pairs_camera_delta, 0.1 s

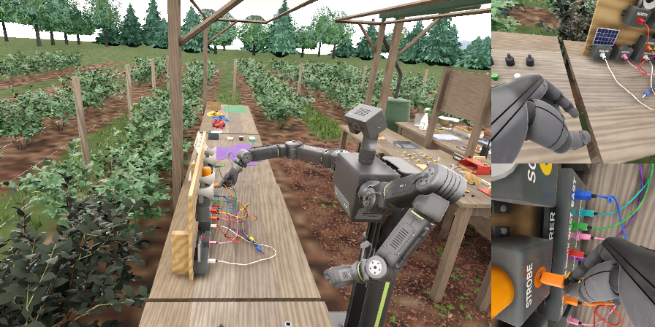R -134 114 1678, -64 52 -57, -6 70 71, 0, tips 10 38 104, 13 46 106, 5 38 52, -9 35 47, -18 35 43. L 295 374 1089, -3 35 94, 98 -16 9, 11, tips 13 -23 105, 13 -57 106, 5 -37 62, -9 -33 55, -18 -33 50. Base. Camera 1739, 5 -93 -35

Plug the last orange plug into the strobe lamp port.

R: position x=-8 y=+0 z=-3 rotation rx=-0.1 ry=-0.3 rz=+0.5 thumb thumb_x=+4 thumb_y=+15 thumb_z=-6 index index_x=+4 index_y=-20 index_z=-8 middle middle_x=+0 middle_y=+0 middle_z=+0 ring ring_x=+0 ring_y=+0 ring_z=+0 little little_x=+0 little_y=+0 little_z=+0 | L: position x=-2 y=+1 z=+0 rotation rx=+0.0 ry=+0.1 rz=-0.2 thumb thumb_x=+0 thumb_y=+0 thumb_z=+0 index index_x=+0 index_y=+0 index_z=+0 middle middle_x=+0 middle_y=+0 middle_z=+0 ring ring_x=+0 ring_y=+0 ring_z=+0 little little_x=+0 little_y=+0 little_z=+0 | base forward=+0 left=+0 turn_left=+0.0
